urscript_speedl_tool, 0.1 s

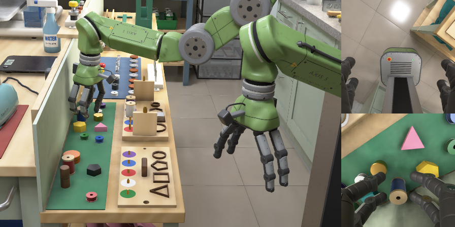R -228 588 1362, -9 100 4, -43 0 -90, 36, tips 18 -26 146, 18 26 147, -18 26 147, -18 -27 147. L 175 474 848, 0 100 0, -58 0 81, 126, tips 18 74 147, 18 -74 147, -18 -74 147, -18 74 147. Base. Camera 636, 2 40 92, 100 -4 0

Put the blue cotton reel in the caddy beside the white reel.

speedl(in_tool([0.001, 0.002, 0.027, 0.00, 0.00, 0.00]), a=5) # right
rq_move(182) # right
set_thumb([0.000, 0.000, 0.000]) # right
set_index([0.000, 0.000, 0.000]) # right
set_middle([0.000, 0.000, 0.000]) # right
set_ring([0.000, 0.000, 0.000]) # right
speedl(in_tool([0.000, 0.000, 0.000, 0.00, 0.00, 0.00]), a=5) # left
rq_move(0) # left
set_thumb([0.000, 0.000, 0.000]) # left
set_index([0.000, 0.000, 0.000]) # left
set_middle([0.000, 0.000, 0.000]) # left
set_ring([0.000, 0.000, 0.000]) # left
set_base([0.000, 0.000, 0.00])
